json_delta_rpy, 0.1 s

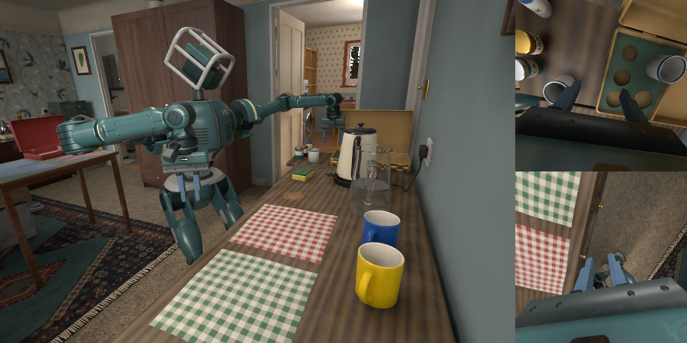R 462 -290 132, 1 0 -100, -57 -82 -1, 25. L 294 593 108, -5 13 -99, 91 42 0, 70. Base. Camera 1073 -568 413, -73 61 -32, 65 76 -4

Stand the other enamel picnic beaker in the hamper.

{"left": {"position": {"x": -13.9, "y": -16.1, "z": -0.7}, "rotation": {"roll": 0.0, "pitch": 0.0, "yaw": -0.2}}}
